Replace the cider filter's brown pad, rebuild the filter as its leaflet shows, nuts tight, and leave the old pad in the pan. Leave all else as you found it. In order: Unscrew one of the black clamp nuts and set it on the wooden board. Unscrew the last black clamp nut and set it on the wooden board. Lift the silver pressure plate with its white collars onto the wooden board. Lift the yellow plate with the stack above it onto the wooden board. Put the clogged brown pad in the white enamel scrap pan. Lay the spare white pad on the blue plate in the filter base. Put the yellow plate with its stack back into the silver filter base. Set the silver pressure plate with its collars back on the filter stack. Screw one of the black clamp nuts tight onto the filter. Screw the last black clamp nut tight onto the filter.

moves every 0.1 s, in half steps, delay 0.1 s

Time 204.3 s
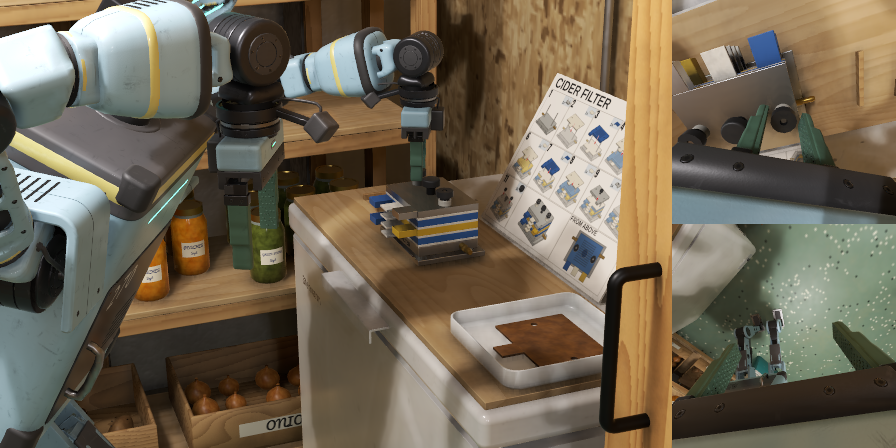C520 R474610538501600500483500402110e411557493 L532653723500600500513500599037e461616749

L500500500500384500500
L500500500500382500500
L500500500502382500500
L500500500502382500500e502496500
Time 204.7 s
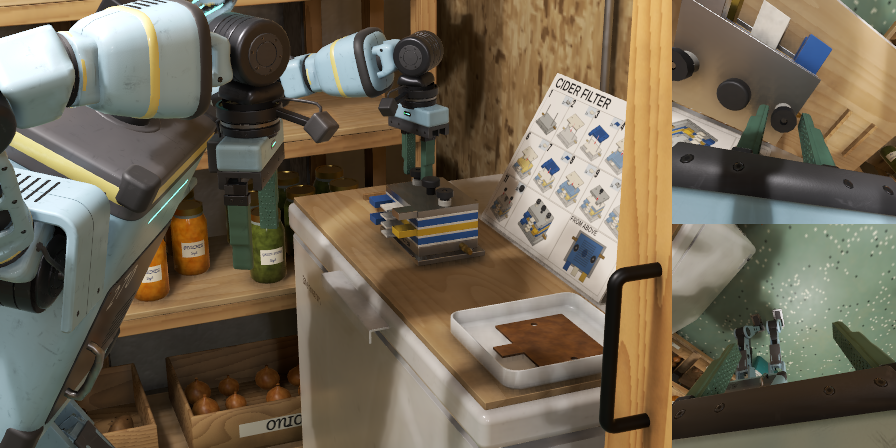C520 R474610538501600500483500402110e411557493 L532653723500600500433500575037e461617749

L502500500500382500500
L500500500500382500500
L500502500500382500500
L500500500502382500500
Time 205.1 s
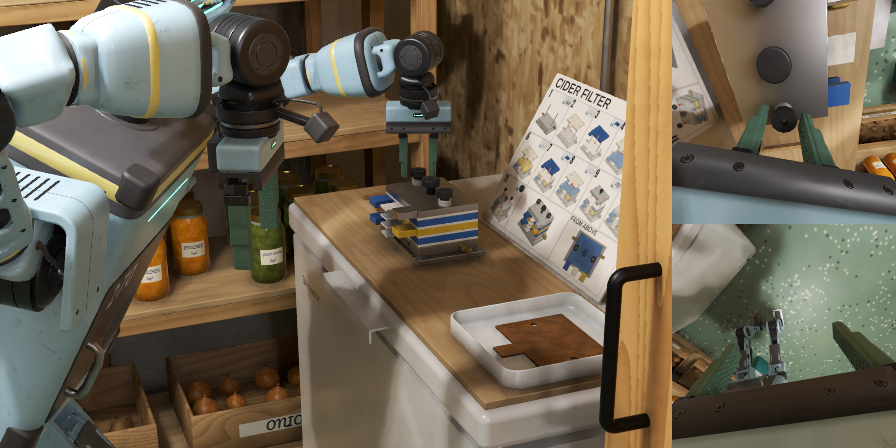C520 R474610538500600500483500402110e411557493 L532654723500600500400500496037e461617749

L500500500500382500500e500496502
L500500500500382500500
L500498500500382500500
L500500500500382500500
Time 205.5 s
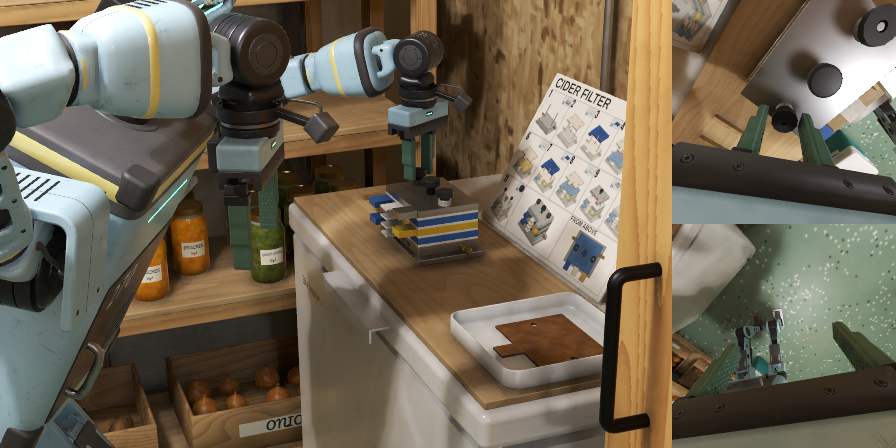C520 R474610538500600500483500402110e411557493 L532653724500600500440500420037e461616749

L500500500500382500500
L500500500500382502500
Re500502500 L500500500502382502500e500494500
L500500500502382500500
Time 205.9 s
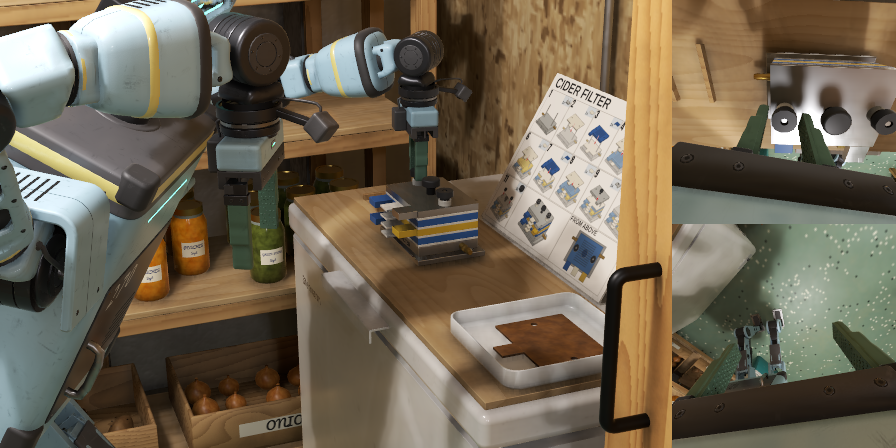C520 R474610538501600500483500402110e411557493 L532653723500600500524500403037e461617749

L500498500500382498500
L500500500500382500500
L500502500500382500500
L500502500502382500500
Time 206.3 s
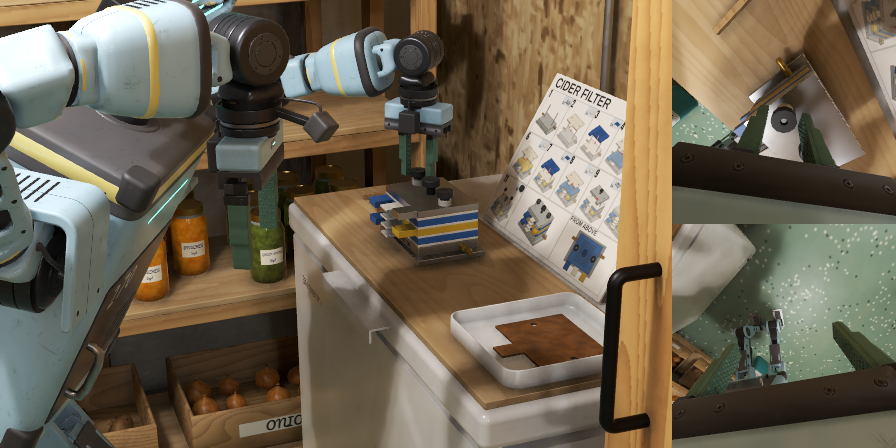C520 R474610538501600500483500402110e411557493 L532653723500600500590500457037e461617749

L500500500502382500500
L500498500500382500500e500496502
L500500500500382500500
L500500500500390500463
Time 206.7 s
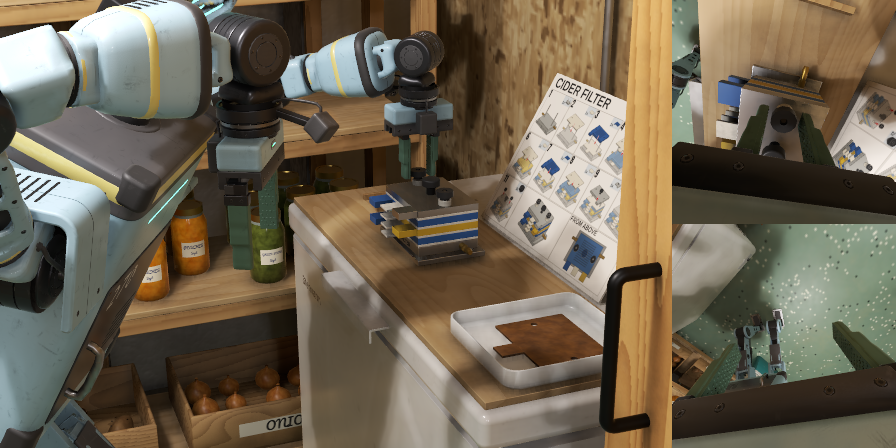C520 R474610538500600500483500402110e411557493 L532653724500600500590500543037e461617749

L500500500500432500500
L500500500500474500500
hold
L500500500502508500500
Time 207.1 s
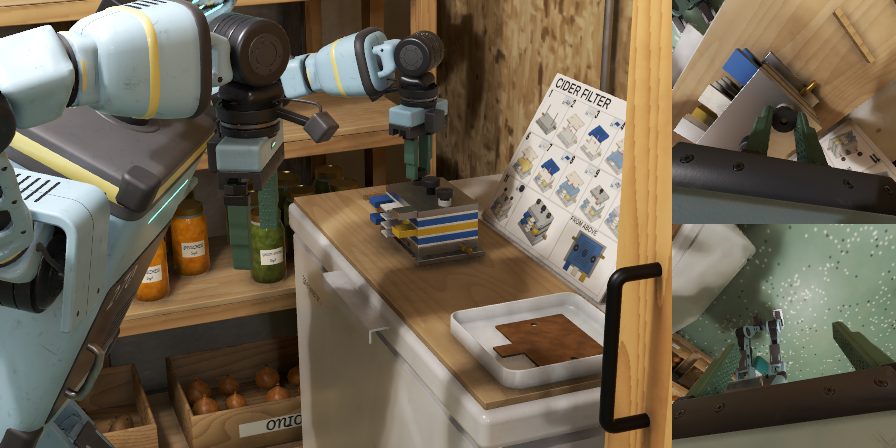C520 R474610538501600500483500402110e411557493 L532653723500600500565501576026e461617749

L500500500500550500500
L500500500500594500500
L500500502500614500500e498496502
L500500502498618500500
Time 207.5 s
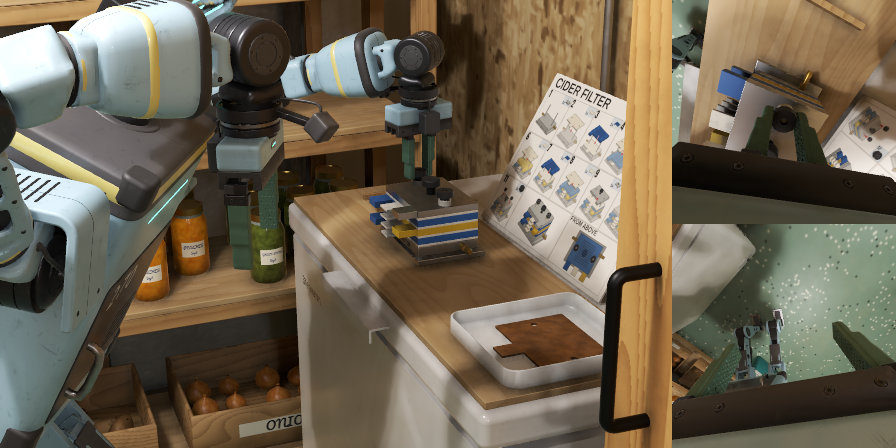C520 R474610538501600500483500402110e411557493 L532653723500600500592500539026e461617749

L500500502498618500500
L500500502498618500500
L500500500498620500500
L500500500498620500500
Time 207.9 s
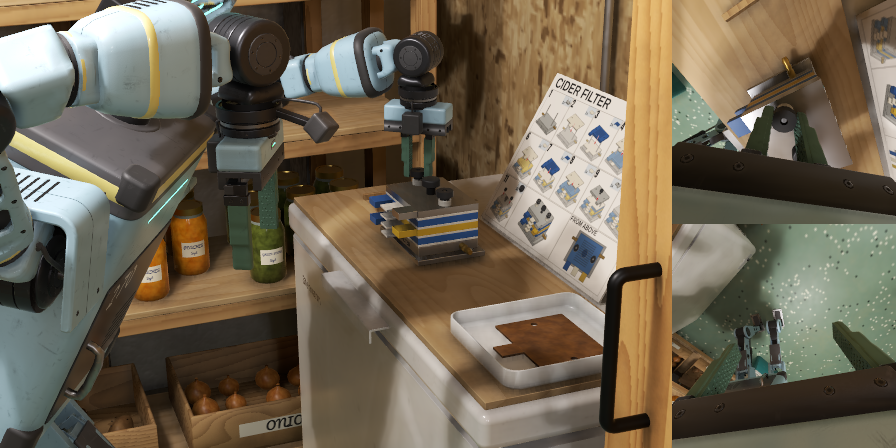C520 R474610538501600500483500402110e411557493 L532653723500600500588500453026e461617749

L500500500498618500500e500496502
L500500502498618500500
L500500502498618500500
L500500500498618500500
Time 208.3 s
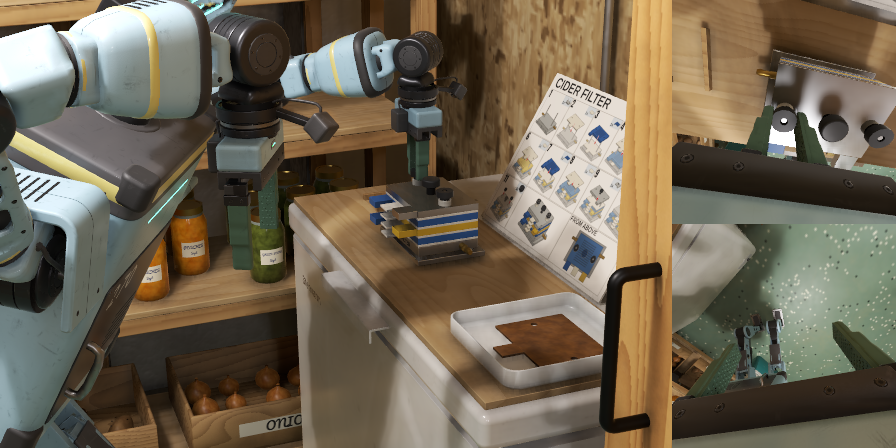C520 R474610538500600500483500402110e411557493 L532654723500600500519500402026e461617749

L500500500498618500500
Re500502500 L500500500498618502500e500494500
L500500500498618502500
L500500500498618500500
